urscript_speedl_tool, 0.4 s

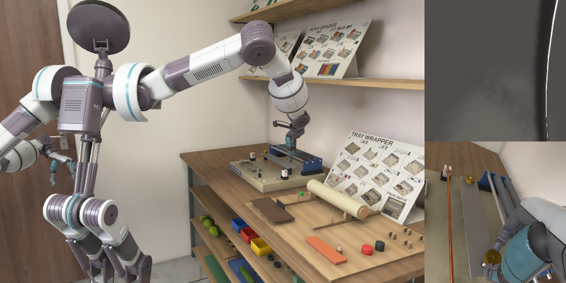R 378 440 1441, 0 100 0, 23 0 97, 11, tips 21 36 153, 23 79 154, 9 55 79. L -773 553 1470, 17 89 -43, -98 19 2, 93, tips 21 -1 153, 30 -115 154, 6 -115 154. Base. Camera 1397, -1 24 97, 100 2 0

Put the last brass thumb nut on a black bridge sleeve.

speedl(in_tool([-0.001, -0.001, 0.021, 0.00, 0.00, 0.00]), a=5) # right
rq_move(255) # right
set_thumb([0.003, 0.002, 0.001]) # right
set_index([0.000, 0.000, 0.000]) # right
set_middle([0.000, 0.002, -0.002]) # right
speedl(in_tool([0.000, 0.000, 0.000, 0.00, 0.00, 0.00]), a=5) # left
rq_move(56) # left
set_thumb([0.000, 0.000, 0.000]) # left
set_index([0.000, 0.000, 0.000]) # left
set_middle([0.000, 0.000, 0.000]) # left
set_base([0.000, 0.000, 0.000])
